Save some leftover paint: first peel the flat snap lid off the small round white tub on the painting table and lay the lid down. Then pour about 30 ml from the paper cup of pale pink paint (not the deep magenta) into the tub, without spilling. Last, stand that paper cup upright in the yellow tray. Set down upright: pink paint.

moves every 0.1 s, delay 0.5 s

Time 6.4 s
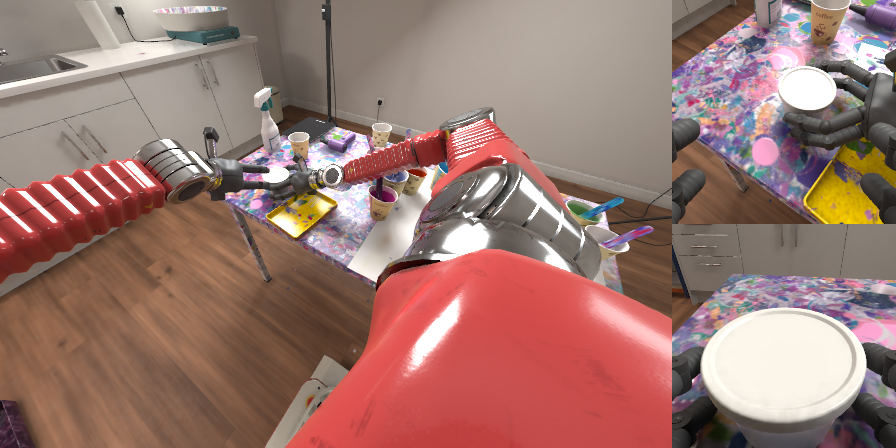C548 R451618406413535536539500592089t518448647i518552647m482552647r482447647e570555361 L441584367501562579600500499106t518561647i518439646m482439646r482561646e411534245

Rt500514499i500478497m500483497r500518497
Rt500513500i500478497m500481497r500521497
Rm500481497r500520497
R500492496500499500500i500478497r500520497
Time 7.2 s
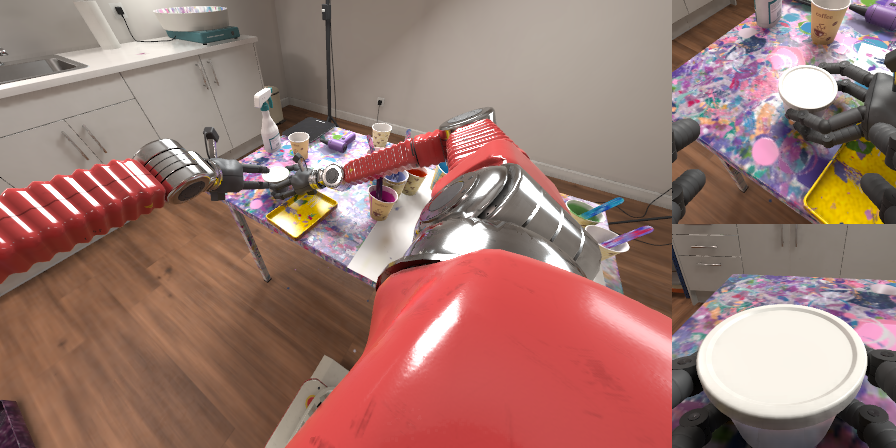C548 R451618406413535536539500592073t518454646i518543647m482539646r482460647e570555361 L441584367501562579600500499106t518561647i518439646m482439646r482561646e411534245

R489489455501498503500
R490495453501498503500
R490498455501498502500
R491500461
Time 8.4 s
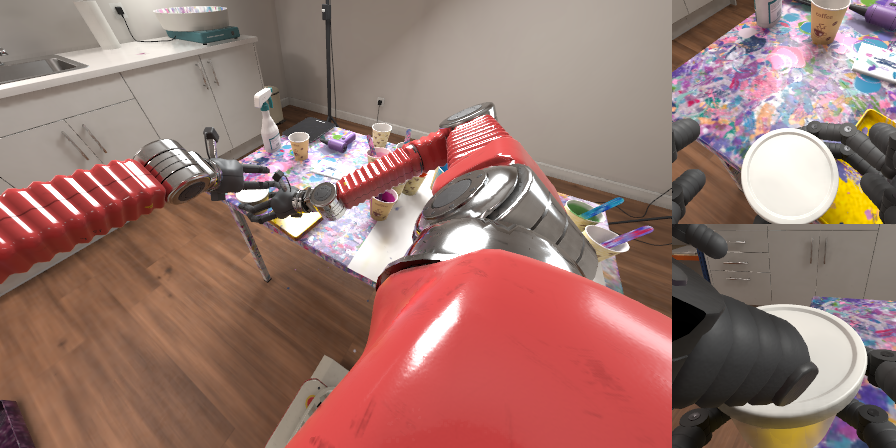C548 R444607370410529533535500594073t518454647i518543647m482539646r482460647e569554362 L441585367501562579600500499106t518561647i518439646m482439646r482561646e411534245

L501503504498503500500t500498500i500502501m500502501r500498501
L502508509496506501500t500494500i500509501m500509501r500492501
L502511511496506501500t500498500i500502500m500502500r500498500
L501512510497506500500t500498500i500504500m500504500r500496500
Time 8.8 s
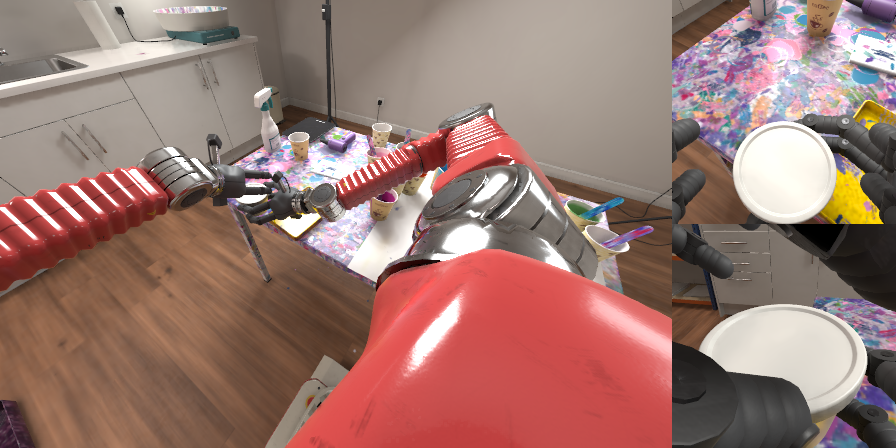C548 R443607369410529533535500594073t518454647i518543647m482539646r482460647e569554362 L442588366502562578600500497106t518561647i518439646m482439646r482561646e410535245

L501512507t500492501i500511501m500511501r500489501
L501510504499502500500t500500499i500499500m500499500r500501500
L502505502t500502499
Lt500505499i500493499m500493499r500507499
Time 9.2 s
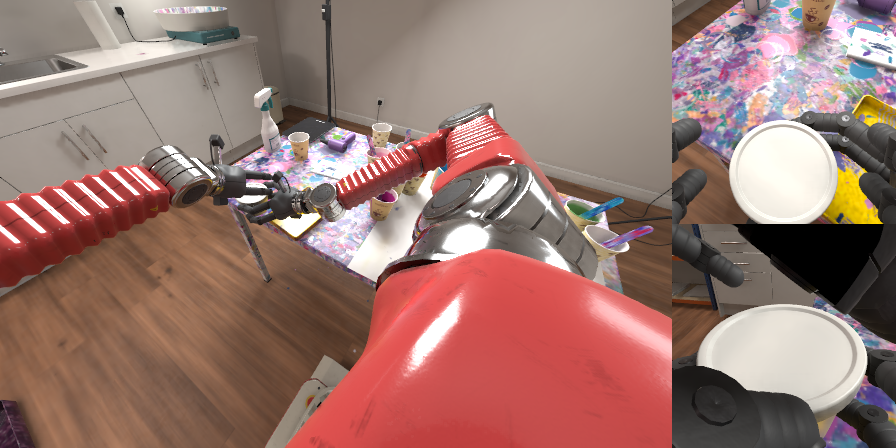C548 R443607369410529533535500594073t518454647i518543647m482539646r482460647e569554362 L443590368505565576600500493102t518559647i518441647m482441647r482559647e413536247

Lt500502500m500497499r500503499
hold
L500498499t500495500i500501500m500502500r500499500
L500498499501500502500t500491500i500505500m500505500r500496500
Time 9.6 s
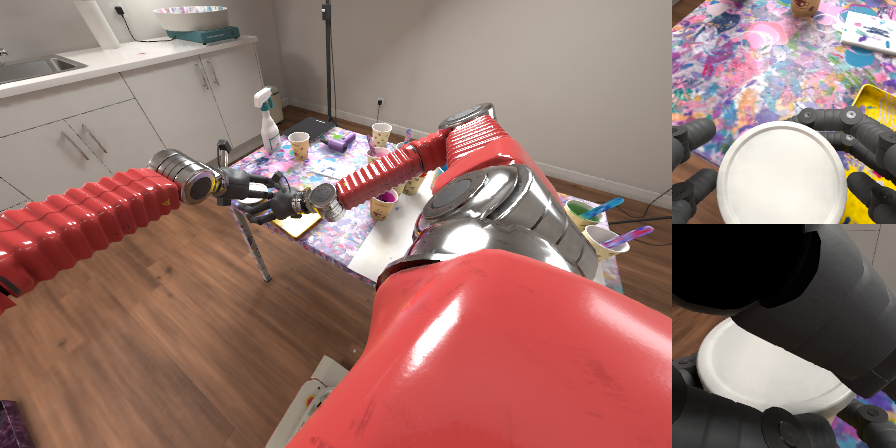C548 R444607369410529533535500594073t518454647i518543647m482539646r482460647e569554362 L443595371510567573599500487088t518553647i518449648m482448647r482552648e416540250

Lt500488500i500509500m500508500r500492500
L501498500500500502500t500491500i500511500m500510500r500489500
Lt500494500i500511500m500511500r500489500
Lt500497500i500505500m500500501r500501500
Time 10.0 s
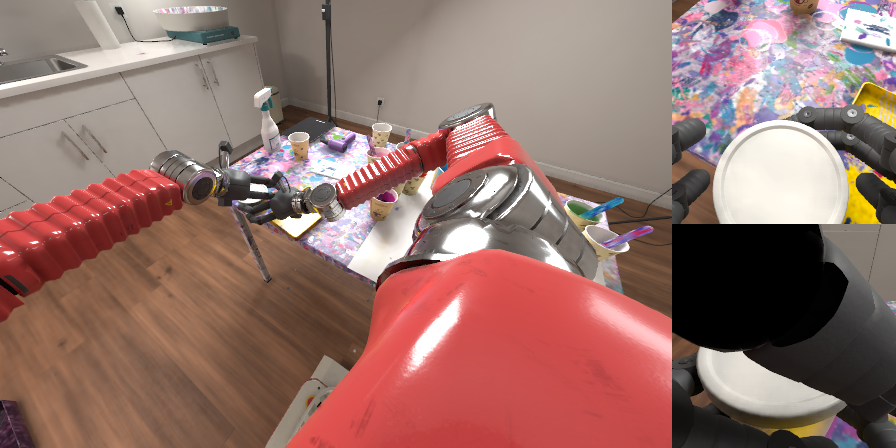C548 R443607369410529533535500594073t518454647i518543647m482539646r482460647e569554362 L443596371510567573599500487100t518558646i518442647m482442646r482558647e417540250

Lt500497500i500505500r500501500
L500497499500500498500t500505501i500504500m500507501r500493501
L500496500500500496500t500500501i500512499m500516499r500484500
R500499499501500500500 L500496500500500496500t500494500i500518498m500524498r500476499
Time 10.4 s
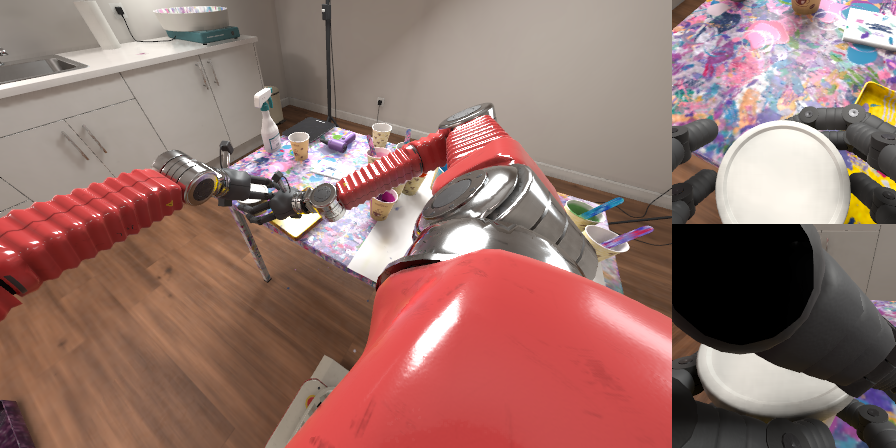C548 R443607369410529533535500594073t518454647i518543647m482539646r482460647e569554362 L443596371508567574599502487078t518546646i518452647m482448646r482552646e417540250

L500495500500500496500t500491499i500517497m500525498r500476498
L500493500499500496500t500493499i500511498
L500490500499500496500t500499500i500502500m500523499r500479499
L499489500500500499500t500504500i500483502m500510500r500491500
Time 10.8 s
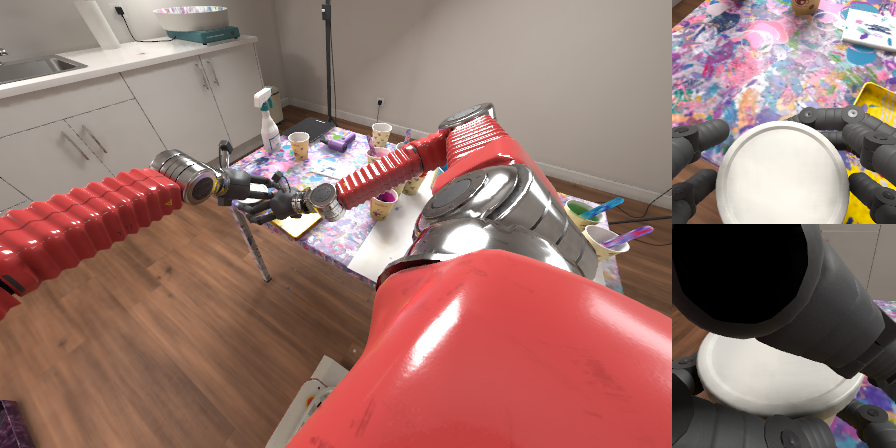C548 R443607369410529533535500594073t518454647i518543647m482539646r482460647e569554362 L443595371510567573599500487072t518546647i518458647m482448647r482551647e417540250

R501498501 L499485500501500502500m500512500r500489500
R503498511 L500480500501500504500m500514499r500487499
R506498524500501499500 L500479500500500505500m500515499r500485499
R509497535 L501486500500500504500m500517499r500483499
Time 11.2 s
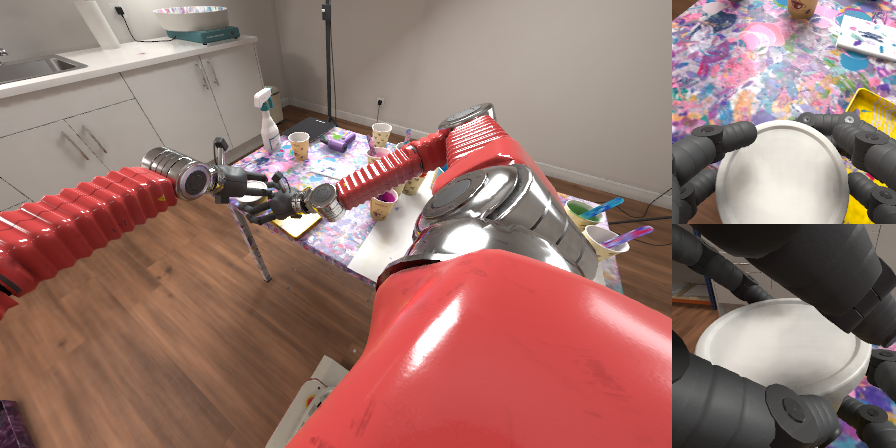C548 R443607369410529533535500594072t518455647i518543647m482539647r482460647e569554362 L443594371514567573599495487046t518538646i518476644m482449647r482550647e416541250

R511497542500501499500 Lm500518499r500481499
R512499546499502499500 Lm500520499r500480499
R511500547499502499500 L502499499m500521499r500478499
R510507542499502498500 L512501498501503500500m500523498r500477498
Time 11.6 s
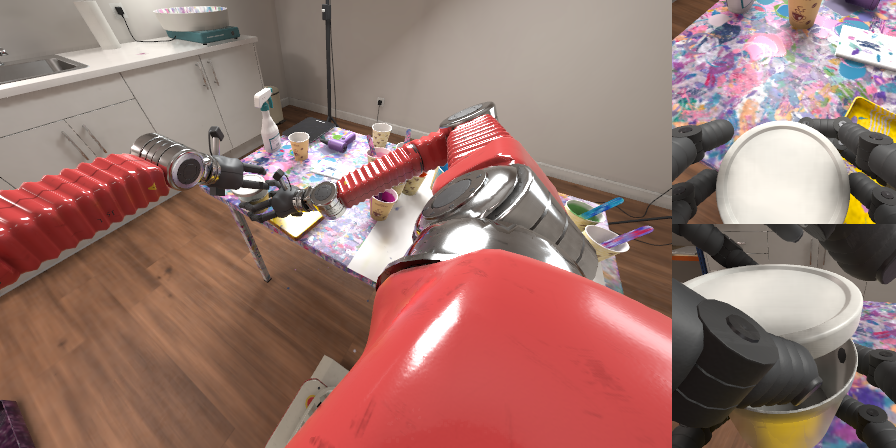C548 R444607373410529533535500594072t518455647i518542647m482539647r482459647e570553362 L442587371512567573599498487066t518542646i518460646m482450646r482551646e415537249

R509514533 L524504496501506500500m500524498r500475498
R507518523500501498500 L536507494500509500500m500526498r500474497
R504518512 L543509492500510500500m500527497r500472497
R502514506500501499500 L546511490501511500500m500529497r500471497
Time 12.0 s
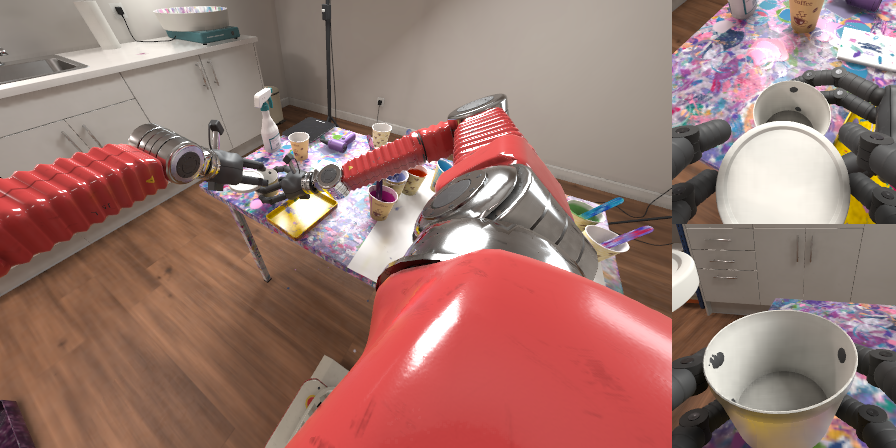C548 R448607391412531535537500593072t518455647i518542647m482538647r482459647e572549361 L442585372510567573599500487067t518542646i518459646m482450646r482551646e416535250

R501512502499500499500 L547513489501511500500m500530497r500469496
R501505500 L546515487500510500500m500532496r500468496
L543517485500509500500m500533496r500466495e508507506
L543520483500509499500m500535495r500465495e507508504
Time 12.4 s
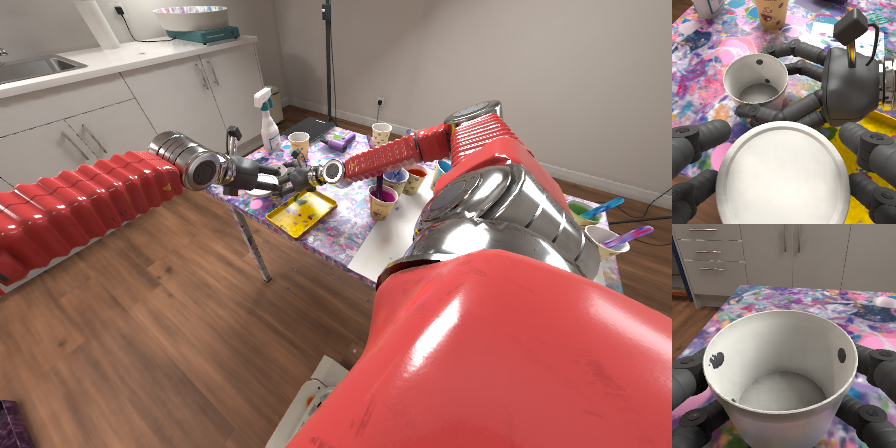C548 R451613404413533536538500593072t518455647i518542647m482538647r482459647e571552361 L452587370516567573598500478067t518542646i518459646m482450646r482550646e417536250

L541520482500508499500m500536495r500464494
R500499500 L538521481500507500500m500537494r500462494
L538523480500507500500m500539494r500461493e507523502
L532525482500506500500m500540493r500460493e506536499
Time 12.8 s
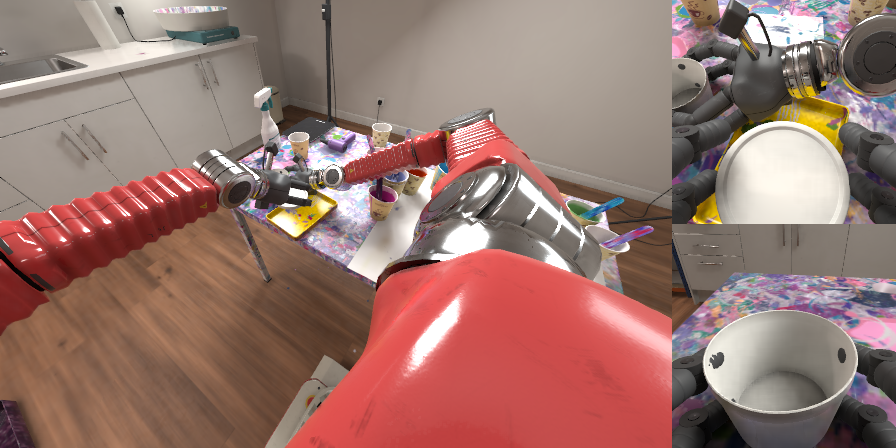C548 R452618405413535536538500593072t518455647i518542647m482538647r482459647e570555361 L474594365528566569593501462067t518542646i518459646m482450646r482550646e420539252

L526526486500505500500m500541493r500458492e506543495
L516522492m500542492r500457492e506538494
L509518495501501500500m500544492r500456491e506532494
L503514498m500545491r500455491e504523494
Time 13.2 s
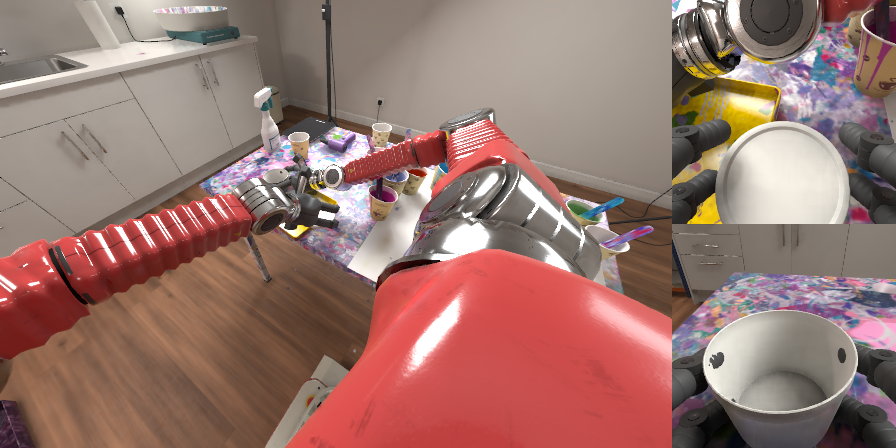C548 R451618405413535536538500592072t518455647i518542647m482538647r482459647e570555361 L492604357536566566587500451067t518542646i518459646m482450646r482550646e423543254

L500511499m500546490r500454490e504516496
L500506500e502509498
Le501503500
hold
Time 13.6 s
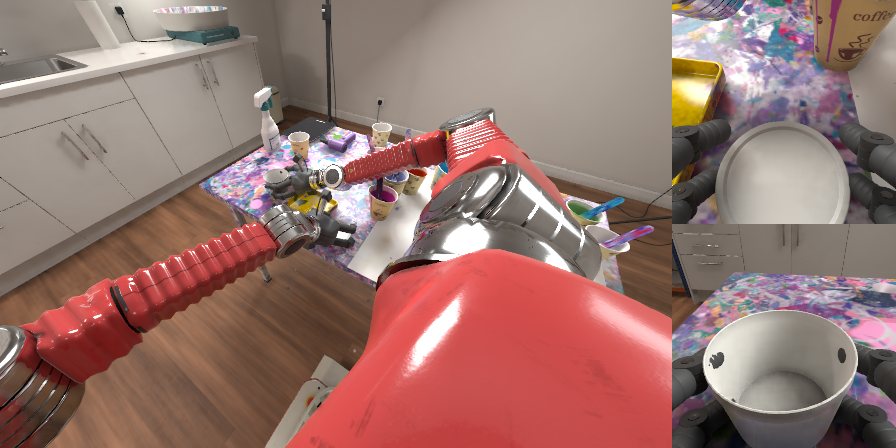C548 R452618405413535536538500593072t518455647i518542647m482538647r482459647e570555361 L502615352540566563584500446067t518542646i518459646m482450646r482550646e426559253

hold
Rt500504500i500489499m500491499r500510499 Lt500506501i500494501m500541493r500458493
Rt500499500i500500501m500499500r500501500 Lt500509500i500490500m500538494r500461494
Ri500501500m500501500r500499500 Lt500512500i500488500m500535496r500465496
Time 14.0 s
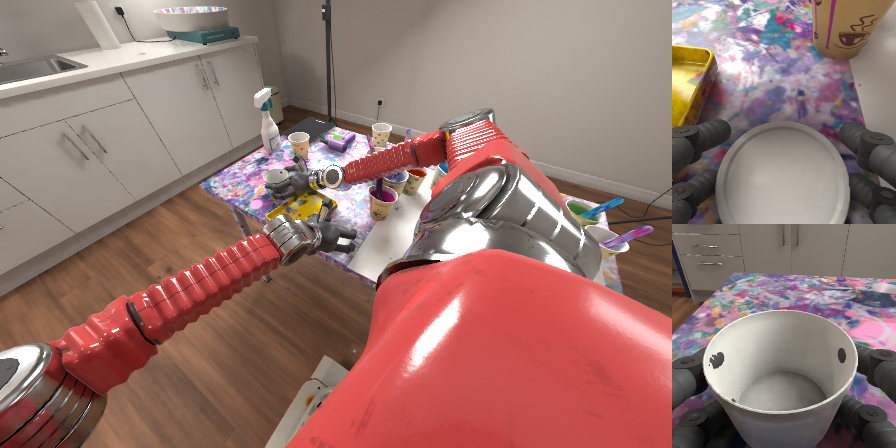C548 R451618405413535536538500592072t518455647i518542647m482538647r482459647e570555361 L502619352541565564584500446067t518542646i518459646m482451646r482550646e427567251

Lt500511500i500488500m500531499r500469499
Rt500499500i500501500m500501500 Lm500530499r500470499
Ri500501500m500501500r500499500 Lt500504500m500528500r500472500
Rt500495500i500505500m500505500r500495500 Lm500527500r500473500
Rt500492500i500509500m500512500r500488500 Lm500525500r500475500
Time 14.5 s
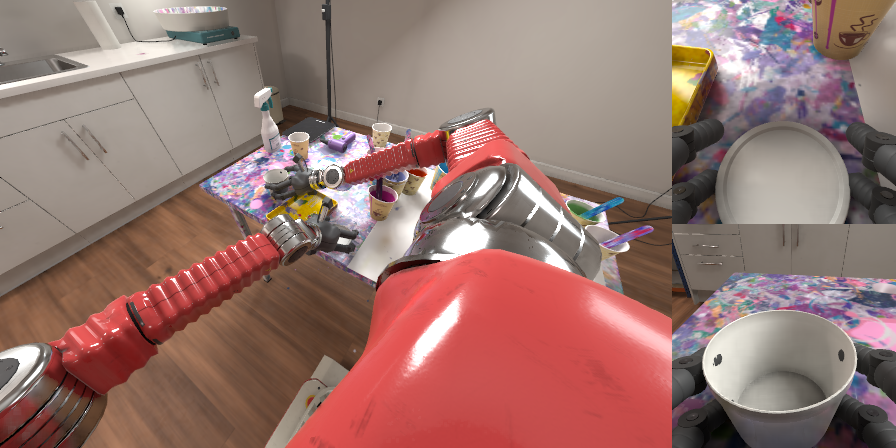C548 R451618405413535536538500592074t518453647i518543647m482539647r482458647e570555361 L502619352541565564584500446080t518548647i518452647m482450646r482550646e427567251

Rt500490500i500511500m500515500r500487500 Lm500524500r500476500
Rt500492500i500509500m500513500r500489500 Lm500522499r500478500
Lm500521499r500479500
Rt500499500 Lm500519499r500481500
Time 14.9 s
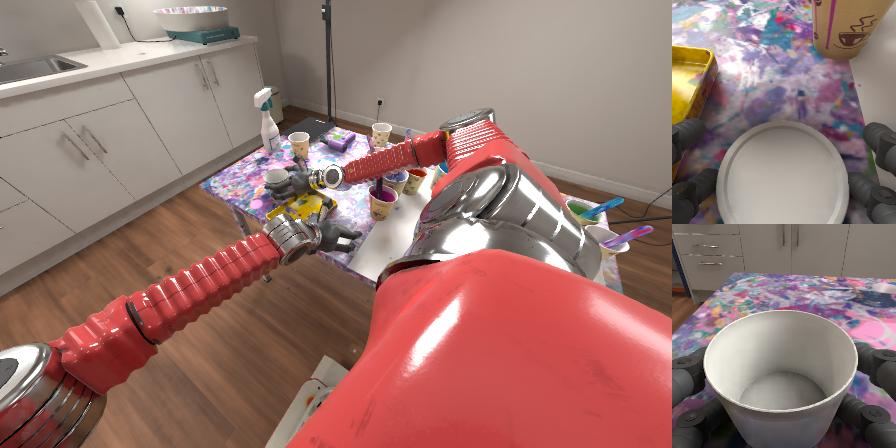C548 R451618405413535536538500592077t518452647i518545647m482541647r482457647e570556361 L502618352541565564584500446099t518558647i518442647m482450648r482550648e427567251

Rt500501500 Lm500518499r500482500
Lm500516500r500484500
Lm500515500r500485500
Lm500513500r500487500
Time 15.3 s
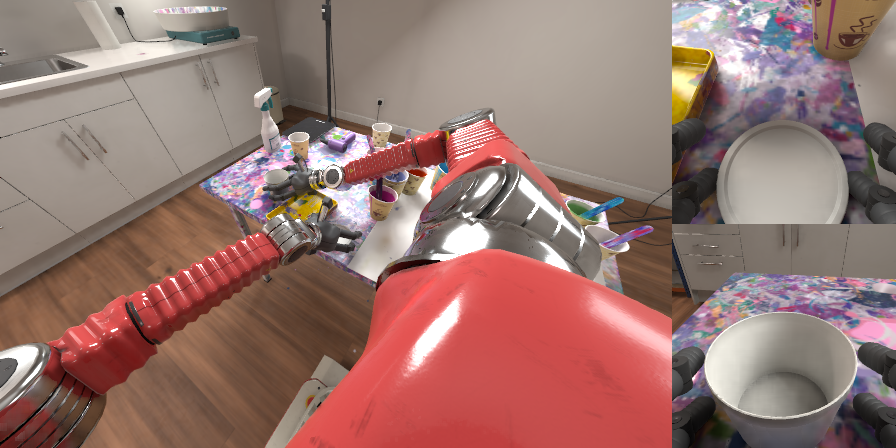C548 R451618405413535536538500592099t518441647i518556647m482556647r482443647e570555361 L502618352541565564584500446100t518558647i518442647m482450648r482550648e427567251

Lm500512500r500488500
Lm500510500r500490500
Lm500509499r500492499
Lm500508499r500493499
Lm500507500r500495500
L500502499m500505500r500496500
Lm500504500r500497500
Lm500503500r500499500
Lm500502501r500500501
Lm500501501r500502501
Lm500500501r500503501
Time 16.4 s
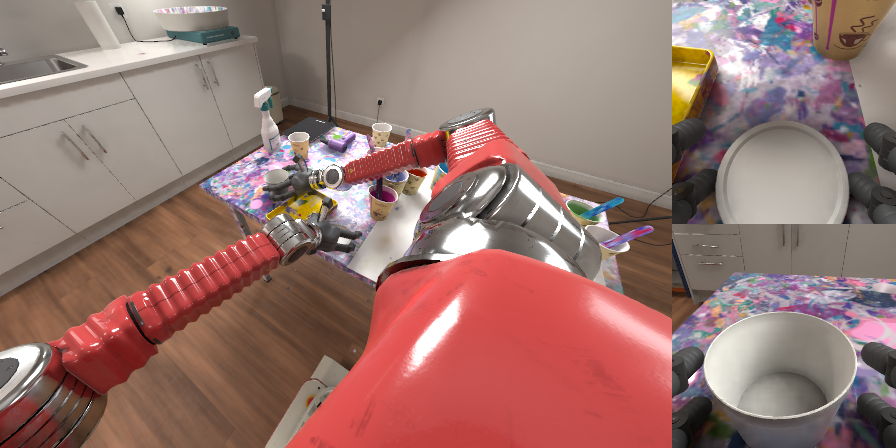C548 R451618405413535536538500592099t518442647i518557647m482558647r482442647e570555361 L502619352541565564584500446100t518558647i518442647m482449647r482551647e427567251

Lm500499500r500504500
Lm500498500r500506500
Lm500497499r500507499
Lm500496499r500508499
Lm500496499r500509499
Lm500496500r500509499
Lm500497500
R504492498 L500494498m500497500r500507499
R510480496 L498481496
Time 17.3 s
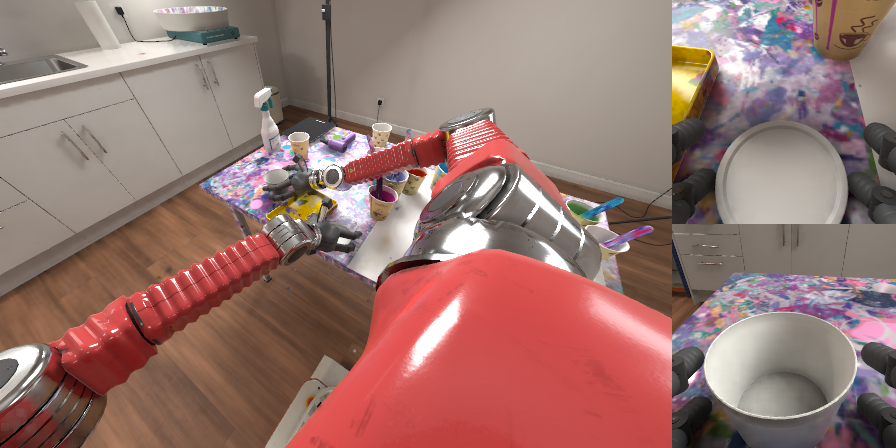C548 R452618405413535536538500592099t518442647i518557647m482558647r482442647e570555361 L502618352541565564584500446100t518558647i518442647m482447647r482552648e427567251

R516468494 L493466494498497500500m500499500r500499500
R521458491 L487457492494492500500r500496500
R527458494499502498500 L480456493489487500500m500501500
R534463502498506496500 L474458495486483499500
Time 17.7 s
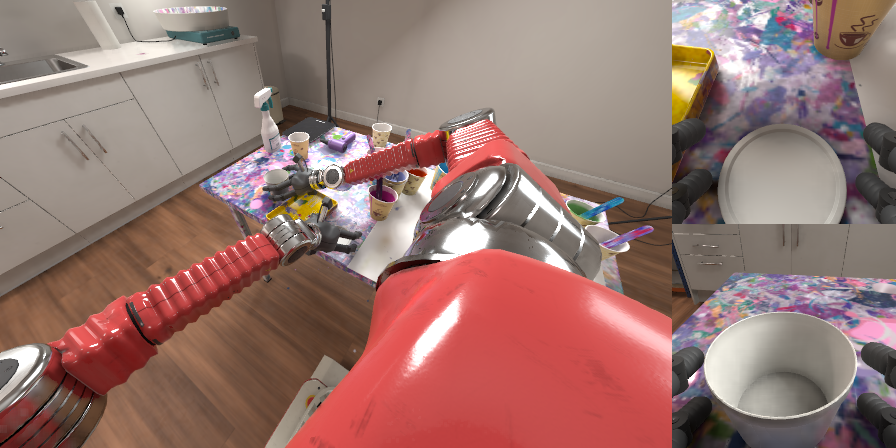C548 R451618405413535536538500592099t518442647i518557647m482558647r482442647e570555361 L502619352541565564584500446100t518558647i518442647m482443647r482559647e427567251

R540468508497508495500 L471460496484480498500
R543473511497510493500 L470460496483478496500
R545474513496511493500 L470461497484478495500
R545476514495511493500 L470463497485478494500
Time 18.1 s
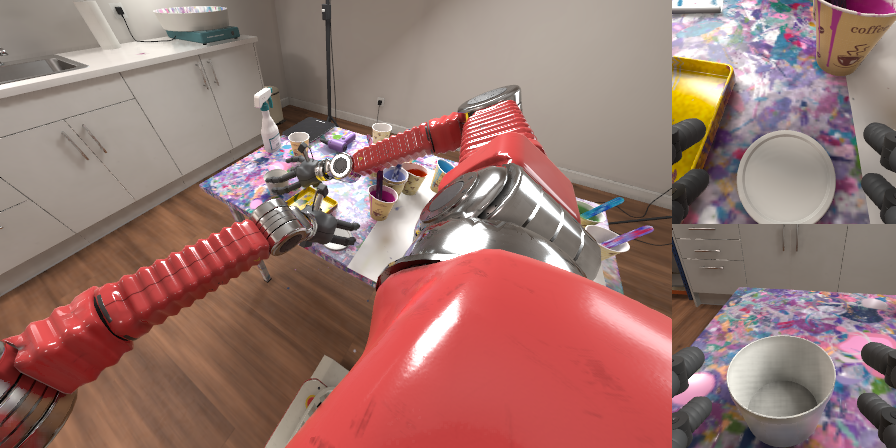C548 R457608403413535536538500592099t518442647i518557647m482558647r482442647e576543360 L499609350538567564586499449100t518558647i518442647m482441647r482562646e423560251

R545477515495513493500 L472466498486478492500
R546479514495517493500 L473469499488477491500
R542483511496522495500 L474474499490477491500
R537489509496525496500 L475476499492476490500
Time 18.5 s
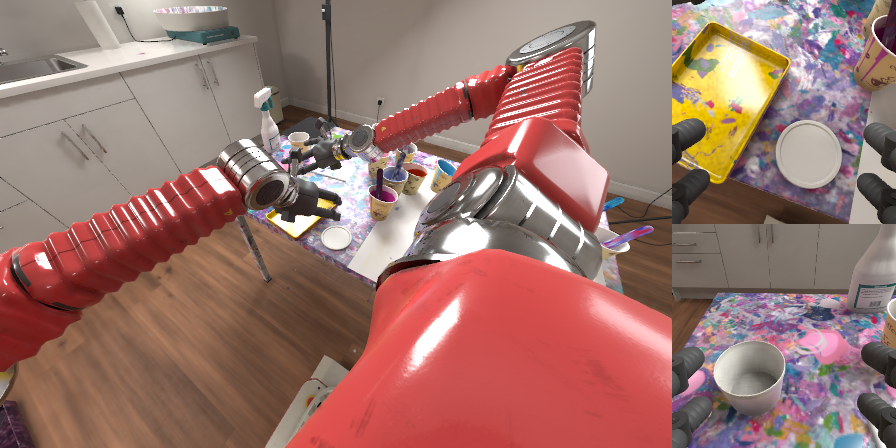C548 R475592406421543544549500587099t518442647i518557647m482558647r482442647e585521353 L485589347522581555597486480100t518558647i518442647m482442647r482559646e420546252

R530494507497526498500e467465495 L476478500494476490500
R526498506498527499500e465474500 L476479500496476489500
R523501504499528499500e462480504 L477481500497475489500
R518503503499528499500e462488507 L478483500499475489500
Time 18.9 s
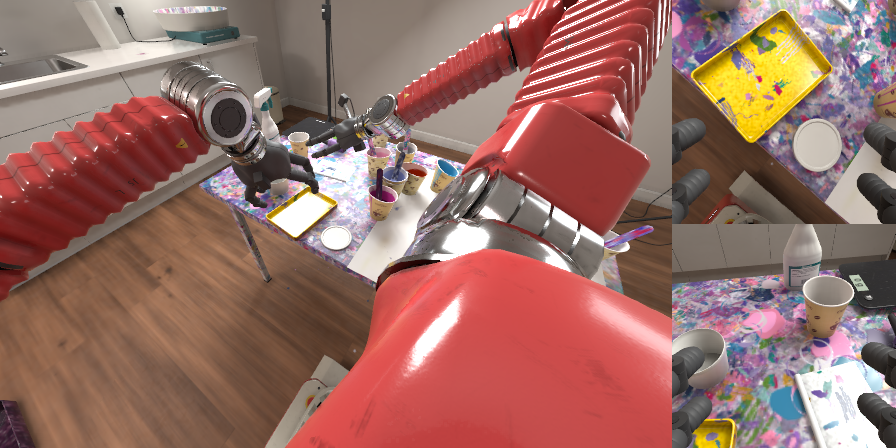C548 R495583413437554555566500575099t518442647i518557647m482558647r482442647e584498344 L473575346516589543595474517100t518558647i518442647m482442647r482558646e419537252

R515505503500528500500e473499511 L480485501500475490500
R514507502501528500500e486510516 L481486501502475490500
R514508501500527500500e490516518 L482487501503476491500
R512509500500527500500e484516519 L482488500504477491500
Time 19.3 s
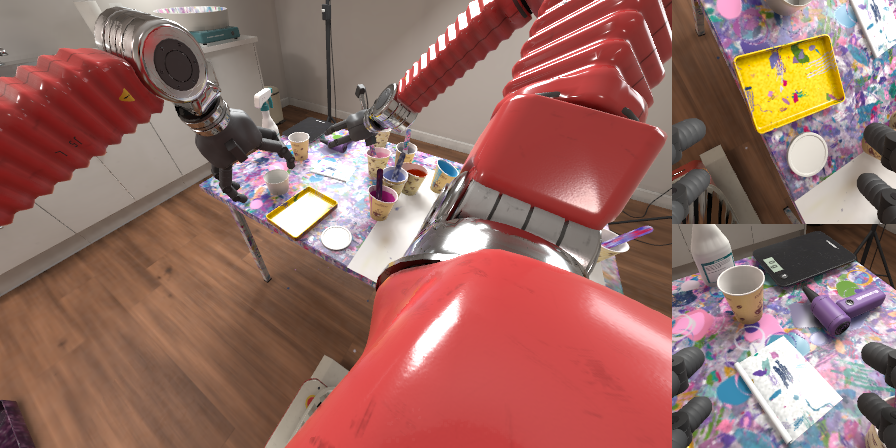C548 R508581416460559570587501549099t518442647i518557647m482558647r482442647e571482341 L463567346515590540580465548100t518558647i518442647m482442647r482558646e417533251

R509509501501528499500e476516520 L484490500504479493500
R508509501502528499500 L489492501503483495500
R508510500502527500500 L493495501502490497500
R508510500501526500500 L498496500502496499500
